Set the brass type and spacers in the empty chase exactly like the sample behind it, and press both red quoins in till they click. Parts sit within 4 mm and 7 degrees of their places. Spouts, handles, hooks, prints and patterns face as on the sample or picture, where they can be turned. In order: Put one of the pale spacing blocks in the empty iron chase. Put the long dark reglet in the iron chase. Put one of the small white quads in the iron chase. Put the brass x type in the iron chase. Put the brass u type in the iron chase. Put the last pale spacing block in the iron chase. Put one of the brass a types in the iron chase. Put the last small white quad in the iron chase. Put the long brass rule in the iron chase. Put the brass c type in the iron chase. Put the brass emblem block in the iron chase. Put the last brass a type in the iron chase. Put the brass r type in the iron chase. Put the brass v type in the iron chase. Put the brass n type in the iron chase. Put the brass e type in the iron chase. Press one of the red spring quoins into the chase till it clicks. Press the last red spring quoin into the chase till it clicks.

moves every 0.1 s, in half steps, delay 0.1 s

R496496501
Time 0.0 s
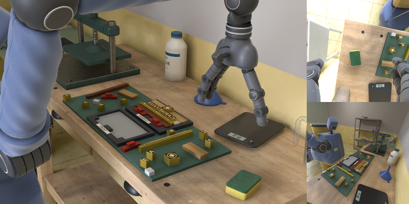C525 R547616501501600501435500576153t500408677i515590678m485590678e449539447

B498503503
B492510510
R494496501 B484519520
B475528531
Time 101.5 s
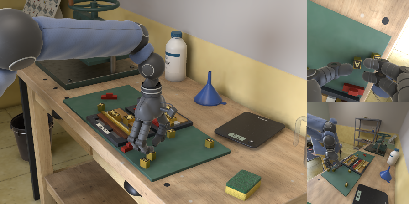C525 R497673545500600500438500422020t500478658i515521660m485520660e427563463

R496514501
R496518499
R496516499t500504500i500496500m500496500
R496512499t500505500i500495500m500495500
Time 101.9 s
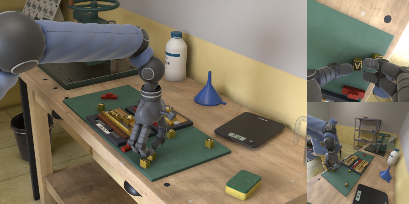C525 R497677546500600500438500421019t500479658i515520660m485520660e428565463

R496506499t500505500i500495500m500495500
Rt500501500i500495500m500495500
Rt500498500i500499500m500498500
Rt500501499i500498499m500498499
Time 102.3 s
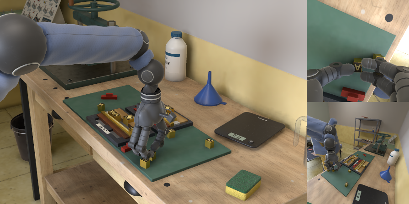C525 R497678546500600500438500422012t500481658i515516661m485515661e429566462

R498496500
R498492500t500504499i500498499m500498499
R498490500
Ri500498499m500497498
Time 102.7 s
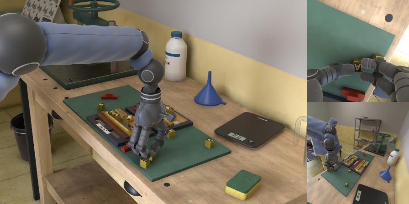C525 R497677546500600500438500421011t500482658i515515660m485515661e429565462

Rt500504498i500497499m500496498
Rt500505498i500496499
Rm500495498
hold
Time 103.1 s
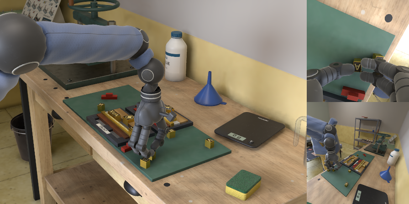C525 R497677546500600500438500421011t500482659i515515661m485515660e429565463

R498490498t500507496i500495497m500494497
R498482498
R496464499
R496450501500504500500
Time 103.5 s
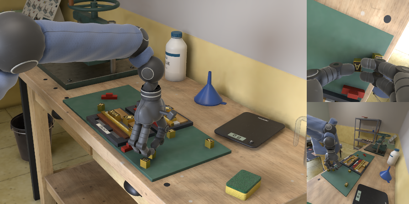C525 R497674546500600500438500422011t500482659i515515660m485515661e427564463

R492450512500514500500
R489462523500530500500
R481472541500554500500
R472478558500574500500
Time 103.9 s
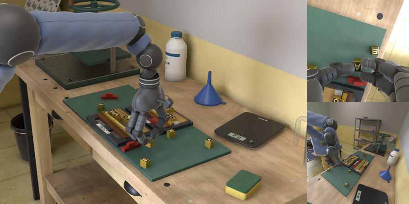C525 R495666550500600500422500437011t500482659i515515660m485515661e427562465

R468482565498584500500
R467486563498586500500
R469490562498586500500
R469492562500584500500
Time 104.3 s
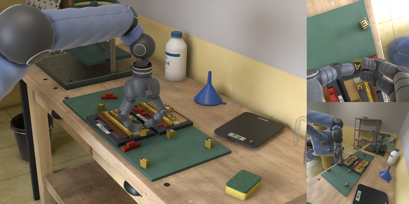C525 R489663564500600498400500493011t500482659i515515660m485515661e433563471

R469498562498584500500
R469502562498584498500e536510539
R471506562498582498500e520492545
R470510558500578498500e508480545
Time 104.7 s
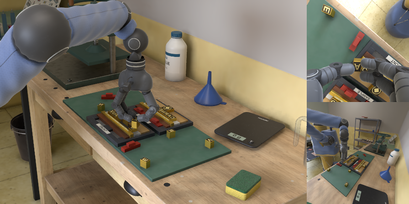C525 R483664577499600497414501550011t500482659i515515660m485515661e439563480

R473510551500572500500e503480542
R478508540500558500500e494476538
R486504528500540500500t500508495i500494498m500493497e496484528
R491500514502522500500e502496510
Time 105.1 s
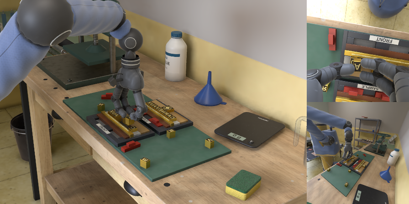C525 R479667586498600496442502581011t500482659i515515660m485515661e438557489

R493500506502510500500e508508498
R496500501502504500500
hold
R498498500
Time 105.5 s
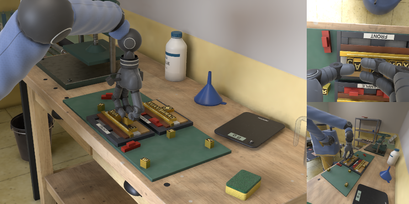C525 R479667587498600497446502584011t500482659i515515661m485515661e439558489

hold
R498498498
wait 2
R500500500503500505500
R505506503506500509500
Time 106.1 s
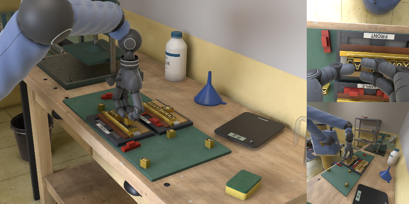C525 R479668587497600498446500584011t500482659i515515661m485515661e439559488

R504510501506500507500
R500512500
R496512499
R494514499
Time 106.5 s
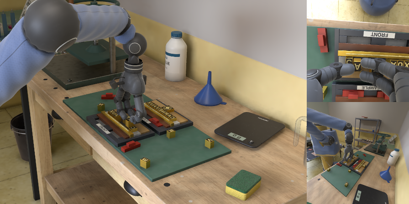C525 R479671587494600500446496584011t500482659i515515661m485515661e442562487

R497514497
R499514496
R499508496
R499504496
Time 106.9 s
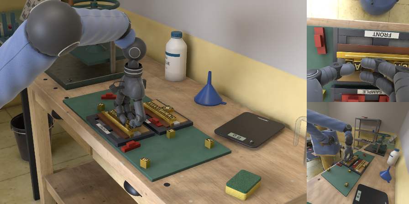C525 R479674587494600500446497584011t500482659i515515661m485515661e443564486

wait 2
R498496498
hold
Rt500506497i500496498m500495498
R498498498t500502499i500498499m500498499
Rt500499500i500501500m500501500
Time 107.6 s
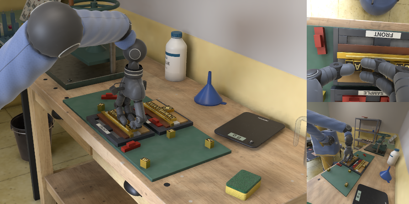C525 R480675586494600500446497584011t500482659i515515661m485515661e444564486

Rt500498500i500502500m500502500
Rt500499500i500501500m500501500
R498494500t500495500i500506500m500506500
R500490500t500497499i500505499m500505499
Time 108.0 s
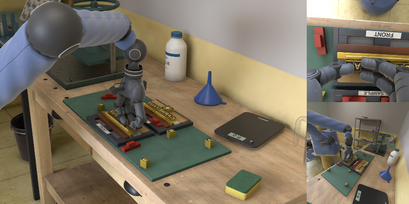C525 R480675586494600500446497584014t500480659i515516661m485516661e444564486

R516482496500502500500
R537476492500504498500
R571476486499504496500
R596480482499504494500
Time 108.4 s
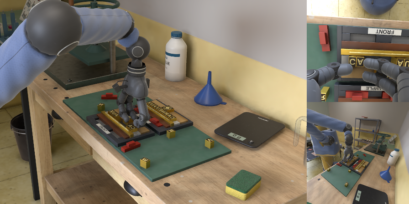C525 R485671585494600500447497585021t500478658i515521660m485521660e443563488

R606492480500506492500
R600502481500506492500
R580510484500506492500e518508525
R559510489
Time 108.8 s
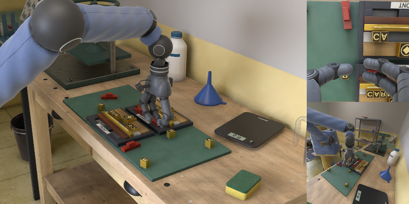C525 R507671582498600500450499587021t500478658i515521660m485521660e445563493

R531506493
R514500497
R503500497
R500500498
